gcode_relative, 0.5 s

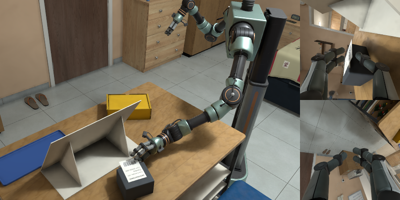R 499 -251 237, 48 31 -82, -15 95 27, 13, tips 0 -16 145, 12 15 147, -12 15 147. L 469 831 78, 58 81 -7, 11 -16 -98, 26, tips 0 22 145, 12 -21 146, -12 -21 146. Base. Camera 303 1681 955, 12 -82 -56, -98 -19 7

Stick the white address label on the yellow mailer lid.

T1 G91 G1 X0.0 Y0.0 Z0.0 A0.0 B0.0 C0.0 S13.5
T2 G91 G1 X13.8 Y19.1 Z-1.8 A0.0 B0.0 C0.0 S26.0
